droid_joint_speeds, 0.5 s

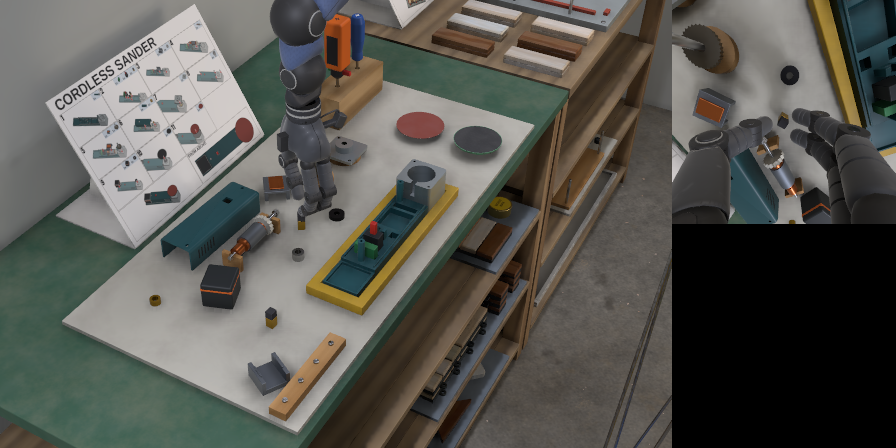R joints 88 32 -119 94 -60 -4 19, 766 -196 75, 1 0 -100, -68 74 -1, 24, tips 0 -26 176, 15 20 178, -15 20 178. Torso joints 929. Base. Camera 438 1167 1158, 15 -76 -63, -98 -19 0

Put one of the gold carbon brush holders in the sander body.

[-0.03, -0.02, -0.04, -0.04, 0.06, 0.00, 0.00, 0.91, 0.000, 0.002, 0.004, 0.000, 0.007, 0.003, 0.000, 0.007, 0.003, -0.006, 0.000, 0.000, 0.000]
